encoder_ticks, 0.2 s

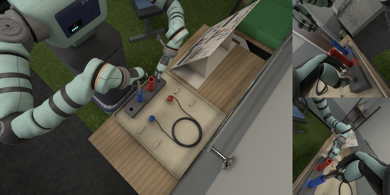R joints 77 54 -45 114 111 -81 22, 471 -45 967, 1 5 -100, 28 96 6, 9, tips 13 29 104, 20 50 106, 6 52 106. L joints 46 47 -31 113 99 -84 4, 470 103 829, 2 -6 -100, -26 96 -6, 25, tips 13 -21 105, 20 -58 105, 5 -58 105. Torso joints 176. Base. Camera 669 -209 1469, -25 26 -93, 74 67 -1
2922,2659,1537,3344,3313,1132,2301,9,13,29,104,20,50,106,6,52,106,2573,2578,1696,3333,3170,1089,2091,25,13,-21,105,20,-58,105,5,-58,105,176,0,0,2048

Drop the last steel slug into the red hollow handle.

2910,2655,1533,3350,3296,1140,2299,0,14,39,102,19,45,104,6,47,104,2574,2577,1696,3333,3171,1089,2092,15,13,-27,104,20,-54,105,5,-54,105,176,0,0,2048
